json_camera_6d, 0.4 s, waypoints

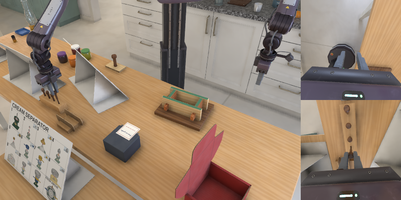R -489 -44 1221, 4 76 65, 58 -54 61, 14. L 524 -96 1150, 3 75 66, -52 57 -63, 34. Base. Camera 1666, -4 -76 -65
{"right": {"position": [-0.489, -0.044, 1.221], "rotation": [-0.813, -0.354, 0.462, 0.581, -0.544, 0.605], "gripper": 0.014}, "left": {"position": [0.524, -0.096, 1.150], "rotation": [0.854, 0.319, -0.411, -0.519, 0.573, -0.634], "gripper": 0.034}, "base": [0.000, 0.000, 0.000]}

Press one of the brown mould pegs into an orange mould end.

{"right": {"position": [-0.436, -0.056, 1.130], "rotation": [-0.911, -0.238, 0.336, 0.410, -0.603, 0.685], "gripper": 0.000}, "left": {"position": [0.524, -0.096, 1.150], "rotation": [0.854, 0.319, -0.411, -0.519, 0.573, -0.634], "gripper": 0.034}, "base": [0.000, 0.000, 0.000]}
